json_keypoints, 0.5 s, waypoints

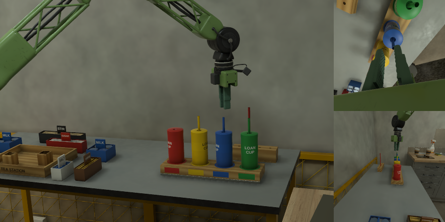R 988 -21 243, 1 0 -100, -3 -100 0, 20. Base. Camera 192 -1574 675, 34 91 -24, 93 -36 -5
{"arm": {"points": [986.6, -20.9, 362.9, 988.3, -0.5, 243.0, 987.0, -40.7, 242.9]}, "base": [0.0, 0.0, 0.000]}

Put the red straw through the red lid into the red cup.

{"arm": {"points": [1083.9, 42.5, 365.7, 1085.1, 62.9, 245.8, 1083.8, 22.6, 245.7]}, "base": [-0.1, 0.0, 0.000]}
